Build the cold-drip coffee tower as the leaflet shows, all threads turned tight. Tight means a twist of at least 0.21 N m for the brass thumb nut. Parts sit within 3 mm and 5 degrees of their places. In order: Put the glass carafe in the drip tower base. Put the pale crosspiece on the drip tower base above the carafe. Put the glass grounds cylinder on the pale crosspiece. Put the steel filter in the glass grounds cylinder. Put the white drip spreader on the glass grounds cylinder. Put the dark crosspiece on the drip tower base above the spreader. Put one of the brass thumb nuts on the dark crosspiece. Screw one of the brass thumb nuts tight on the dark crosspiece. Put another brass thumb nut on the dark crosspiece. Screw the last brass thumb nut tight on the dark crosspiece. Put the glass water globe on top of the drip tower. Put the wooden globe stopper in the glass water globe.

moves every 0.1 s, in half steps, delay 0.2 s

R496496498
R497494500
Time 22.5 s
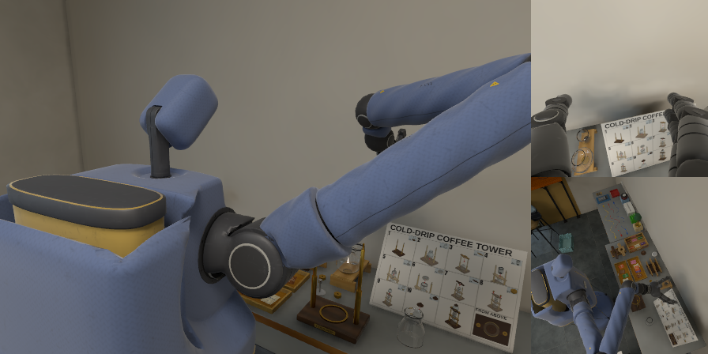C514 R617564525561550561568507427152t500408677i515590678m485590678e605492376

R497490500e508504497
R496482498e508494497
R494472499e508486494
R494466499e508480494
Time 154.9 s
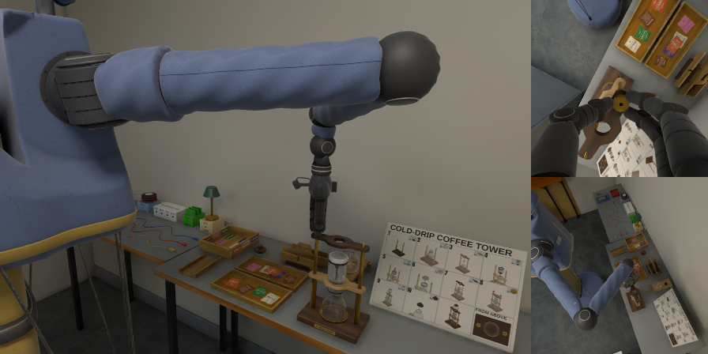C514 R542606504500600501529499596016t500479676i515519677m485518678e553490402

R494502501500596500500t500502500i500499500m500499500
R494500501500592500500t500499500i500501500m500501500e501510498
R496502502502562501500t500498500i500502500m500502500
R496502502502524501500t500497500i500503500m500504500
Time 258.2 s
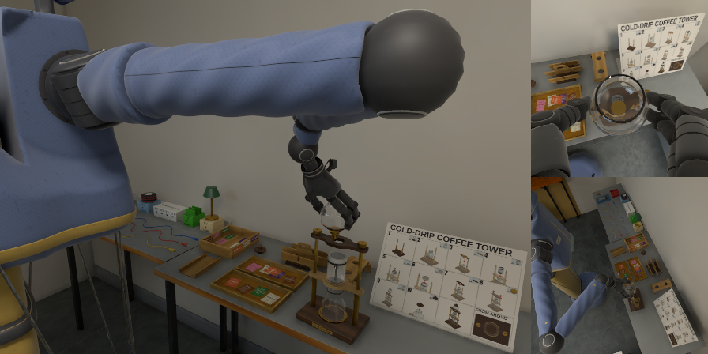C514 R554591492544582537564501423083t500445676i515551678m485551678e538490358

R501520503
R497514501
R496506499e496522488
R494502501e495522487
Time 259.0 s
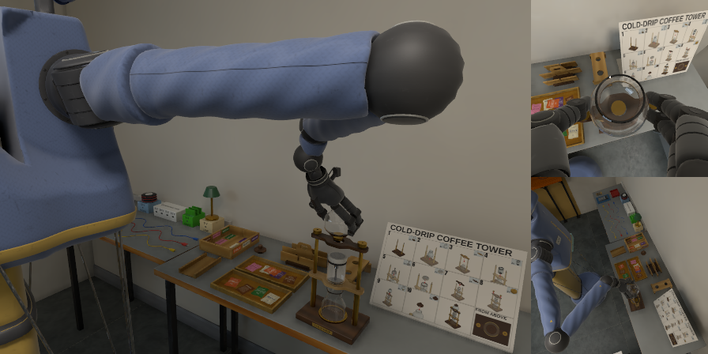C514 R556597494544582537564501423083t500445676i515551678m485551678e539494360

R497496501
R497498501
hold
R496500499
R496500499
R494500501
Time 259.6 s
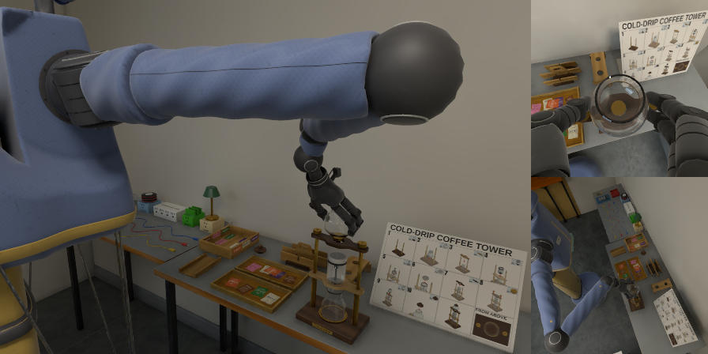C514 R556598494544582537564501423083t500445677i515551678m485551678e539494360

R494500501
R496502499
R496496499
hold
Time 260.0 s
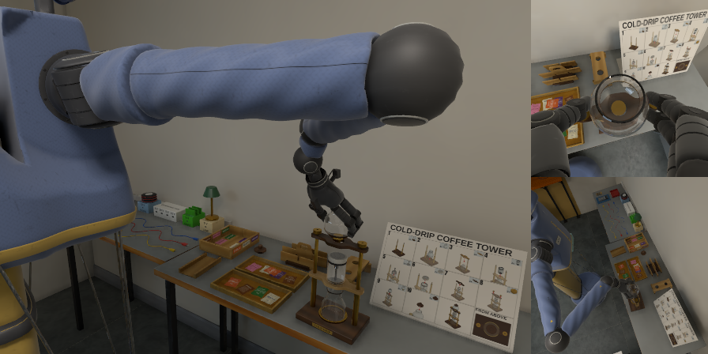C514 R556598494544582538564501423083t500445676i515551678m485551678e539494360

hold
hold
hold
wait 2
R497494501
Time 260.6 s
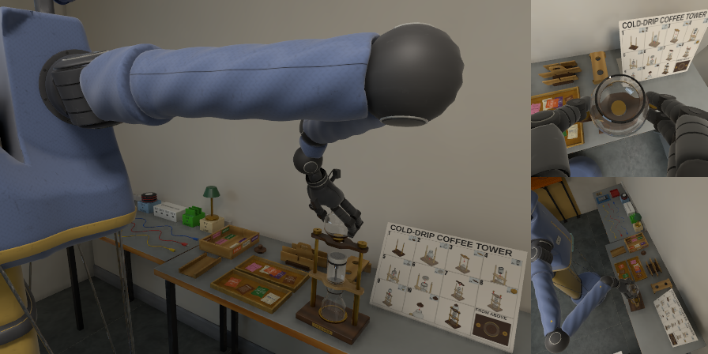C514 R556598494544582537564501423083t500445677i515551678m485551678e539494360

R496492499
R496492499
R498492499
R498494499
hold
R496498499
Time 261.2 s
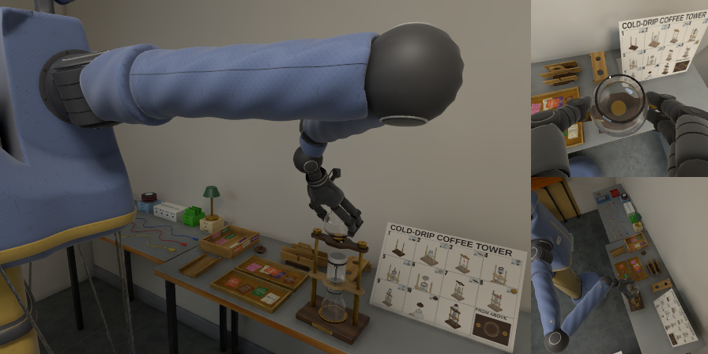C514 R556598494544582537564501423083t500445677i515551678m485551678e539494359

R496500499
R496500502
R496500502
R496500499
